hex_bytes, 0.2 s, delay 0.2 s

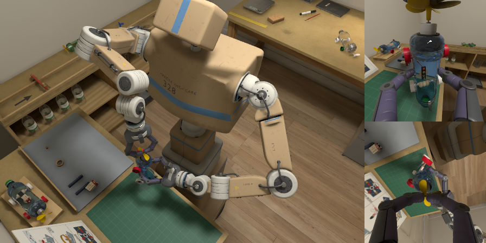R -141 859 510, 7 99 -13, 90 0 44, 2, tips 0 -10 128, 0 9 129. L -145 962 508, -89 21 40, 40 -4 92, 45, tips 0 33 146, 0 -28 146. Base. Camera 1087, 0 79 61, 100 0 0

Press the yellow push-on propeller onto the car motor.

8077FB814800800800FFF80080C7F98007F47F8800800800800800800C31800800800800800800800800800
